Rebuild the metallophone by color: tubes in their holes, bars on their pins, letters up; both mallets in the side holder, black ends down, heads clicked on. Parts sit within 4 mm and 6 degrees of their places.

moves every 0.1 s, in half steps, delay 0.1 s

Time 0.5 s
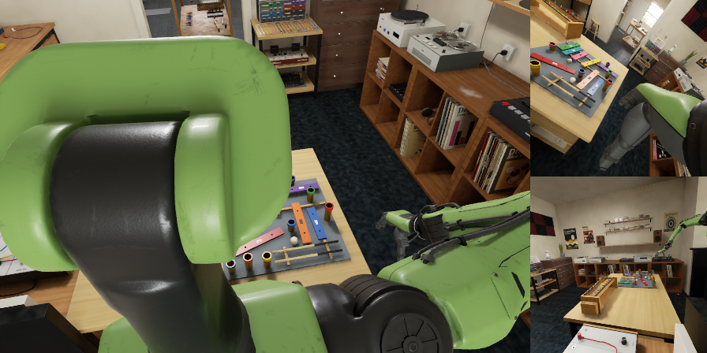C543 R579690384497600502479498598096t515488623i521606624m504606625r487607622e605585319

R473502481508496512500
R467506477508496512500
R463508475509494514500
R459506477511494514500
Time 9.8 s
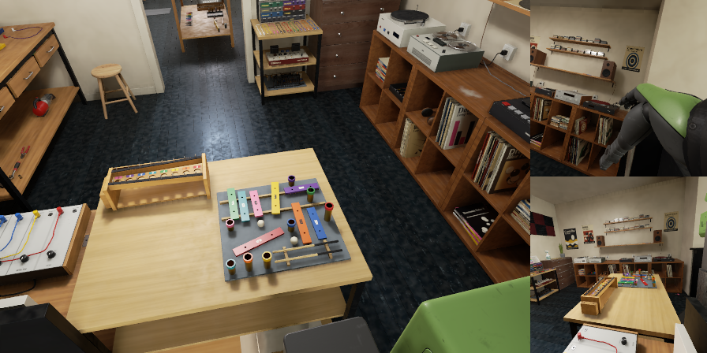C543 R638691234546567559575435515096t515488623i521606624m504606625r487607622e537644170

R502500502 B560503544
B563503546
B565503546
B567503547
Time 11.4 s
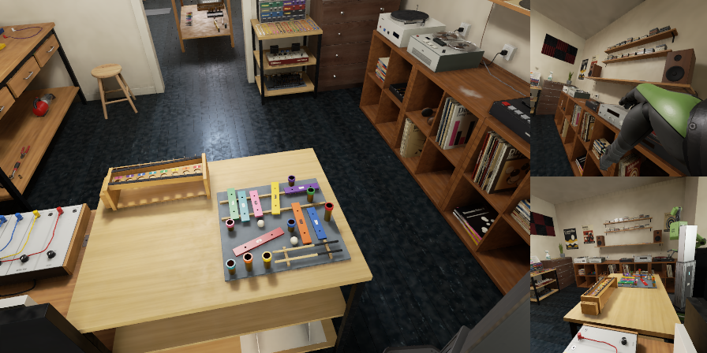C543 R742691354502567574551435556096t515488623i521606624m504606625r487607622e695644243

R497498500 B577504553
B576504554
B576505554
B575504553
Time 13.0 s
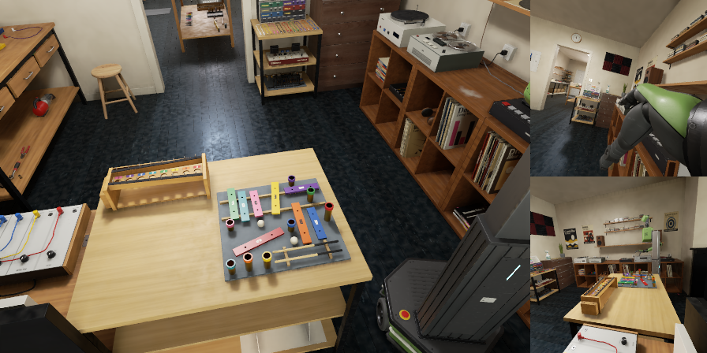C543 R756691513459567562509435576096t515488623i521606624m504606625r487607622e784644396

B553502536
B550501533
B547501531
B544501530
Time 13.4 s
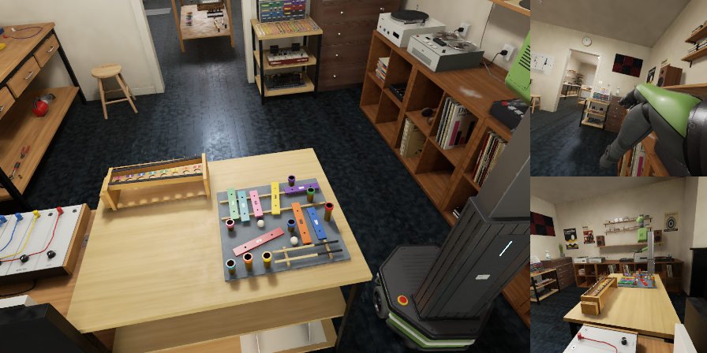C543 R748691542452567557501435576096t515488623i521606624m504606625r487607622e789644430

B541501529
B538501526
B535501523
R500500498 B533500521
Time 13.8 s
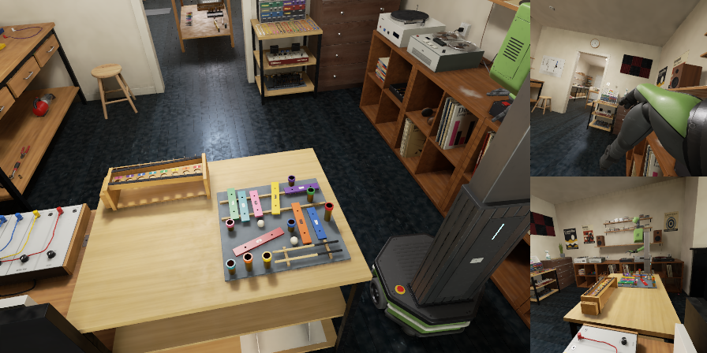C543 R739691563447567552494435576096t515488623i521606624m504606625r487607622e790644456

B529500519
B525500518
B522500517
B519500514
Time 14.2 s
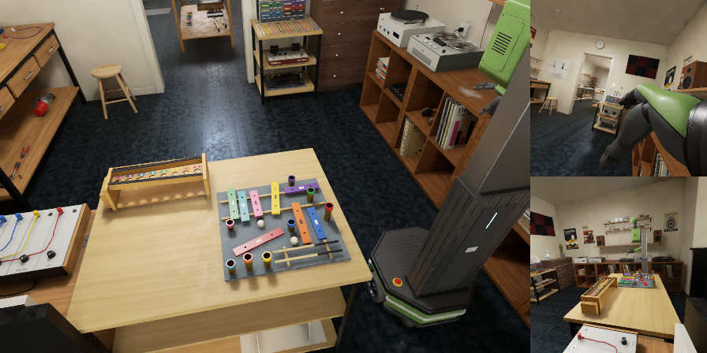C543 R732691577444567549489435576096t515488623i521606624m504606625r487607622e789644475

B516500512
B512500509
B508500507
B505500505
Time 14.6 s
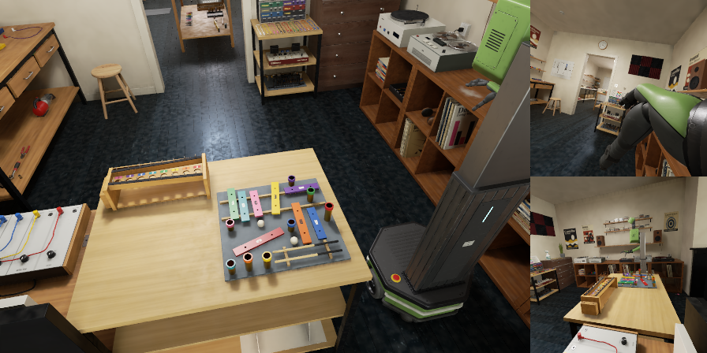C543 R729692585443567548487435575096t515488623i521606624m504606625r487607622e788644485

hold
B504500503
B510500504
B518500505
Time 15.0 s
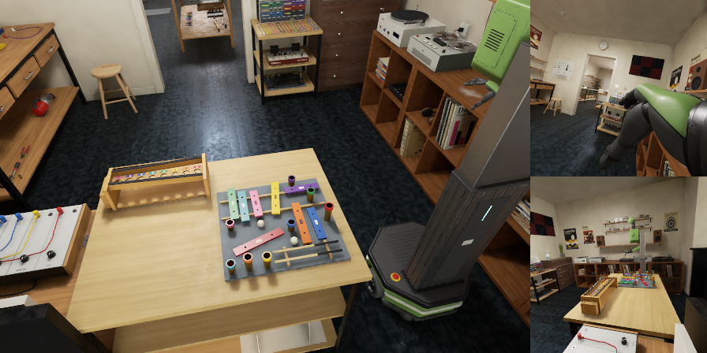C543 R727691586442567547486435575096t515488623i521606624m504606625r487607622e788644487

B525500505
B531500506
B537500507
B542500509
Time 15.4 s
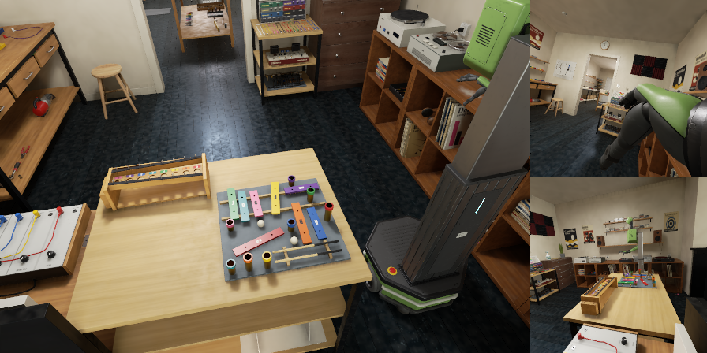C543 R723691598441567546485435575096t515488623i521606624m504606625r487607622e786644499

B548500511
B553500513
B558501514
B561501515
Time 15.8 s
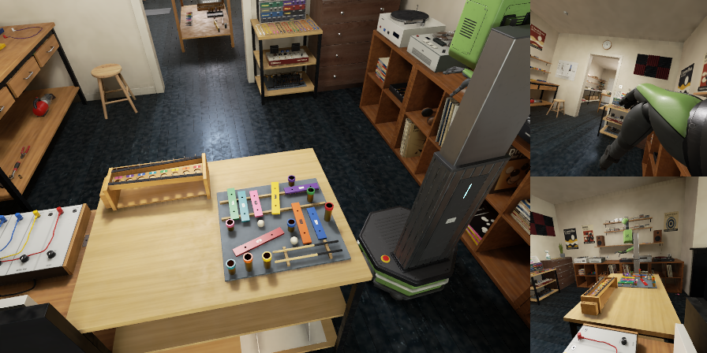C543 R715691620440567544482435574096t515488623i521606624m504606625r487607622e781644522

B565501514
B568501515
B570501517
B572501517
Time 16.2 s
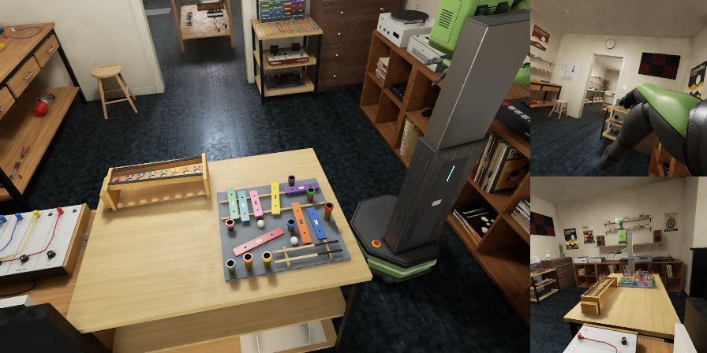C543 R703691649438567541479435573096t515488623i521606624m504606625r487607622e774644553

B572501517
B573501517
B572501517
B572501517
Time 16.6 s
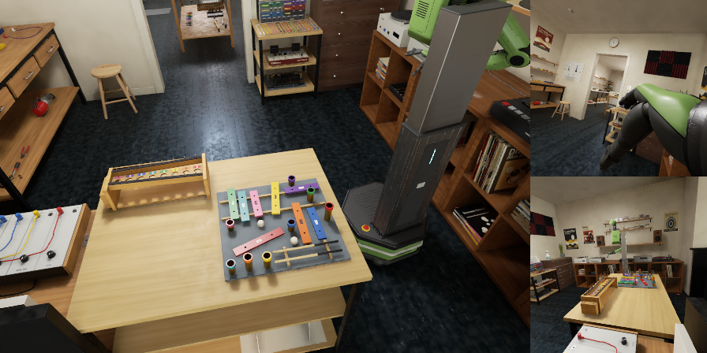C543 R688691680436567538475435572096t515488623i521606624m504606625r487607622e764644587

B571501517
B569501516
B566501516
B562501515
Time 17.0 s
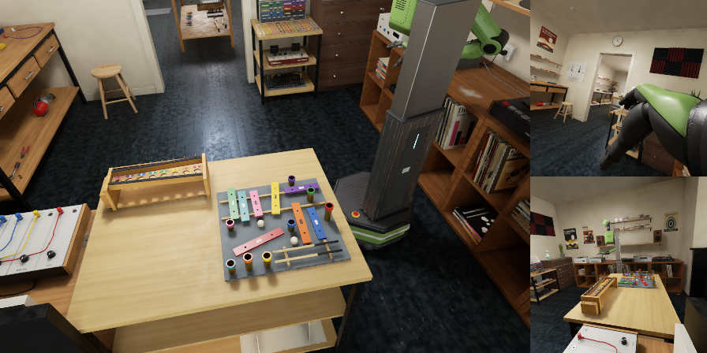C543 R671692709434567534471435571096t515488623i521606624m504606625r487607622e752644621

B558501513
B553501512
B549501511
B544500510
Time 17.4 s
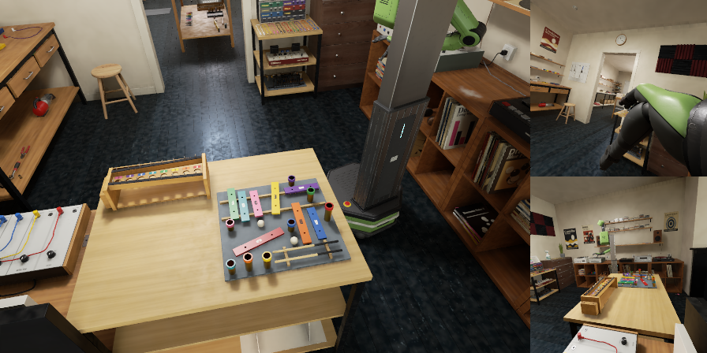C543 R657691732433567532468435569096t515488623i521606624m504606625r487607622e741644648

B538500508
B532500508
B525500507
B519500505
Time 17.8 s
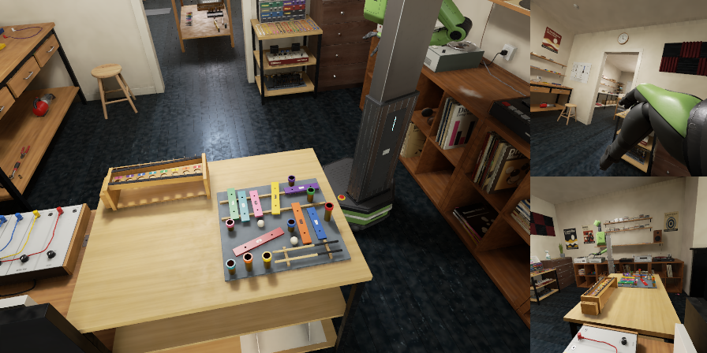C543 R648692746432567530467435569096t515488623i521606624m504606625r487607622e733644666

B512500503
B506500502
B503500503
B504500507
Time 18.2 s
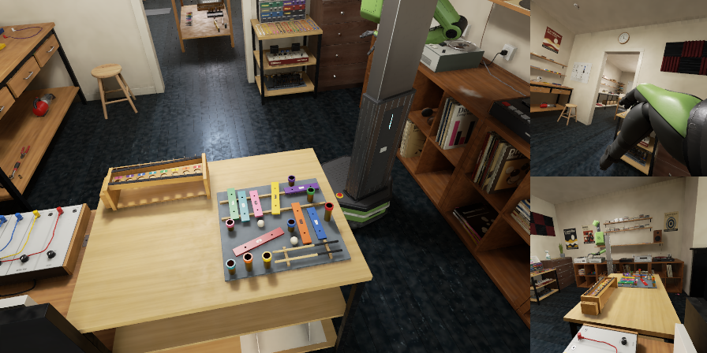C543 R645691750432567529466435569096t515488623i521606624m504606625r487607622e730644672

B507500513
B512500518
B516501523
B520501528
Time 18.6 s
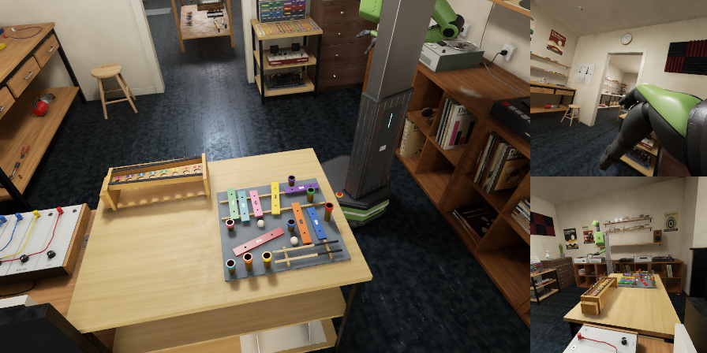C543 R640691753430567527464435567096t515488623i521606624m504606625r487607622e728644677

B523501532
B526501536
B529501542
B533502547
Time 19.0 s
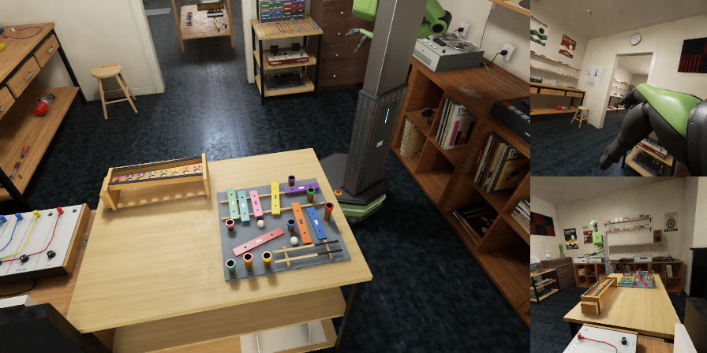C543 R624691762428567519457435563096t515488623i521606624m504606625r487607622e720644694

B536502551
B539502555
B541502559
B544503564
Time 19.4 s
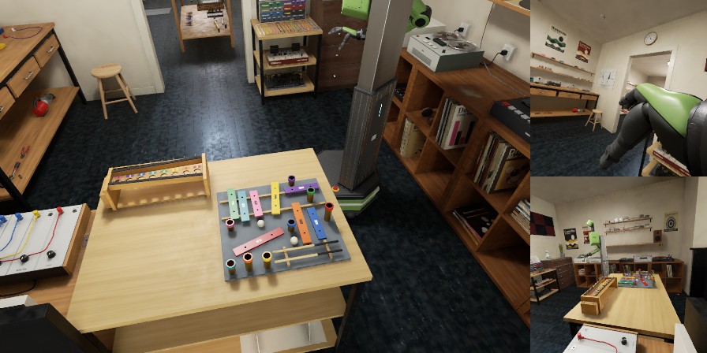C543 R598691772426567507447435555096t515488623i521606624m504606625r487607622e705644719

B546503567
B549503569
B551504572
B553504577
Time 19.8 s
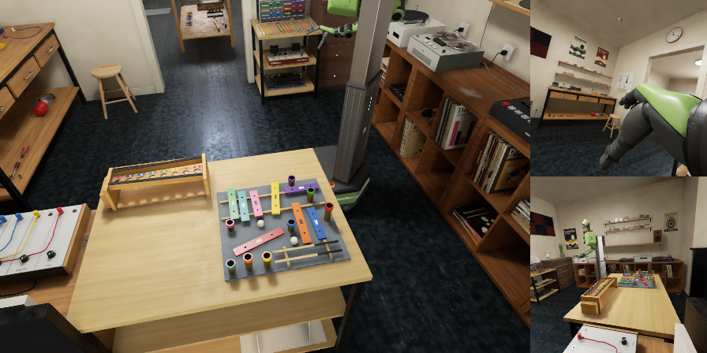C543 R564691778426567492437435543096t515488623i521606624m504606625r487607622e680644748

B554504578
B555504579
R498498497 B557505582
B558505583
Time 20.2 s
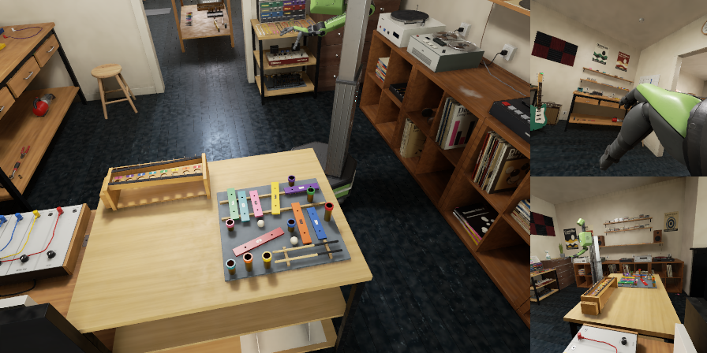C543 R523691776430567474429435527096t515488623i521606624m504606625r487607622e643644775

B558505583
R499500498 B559505585
B559506585
B560506585
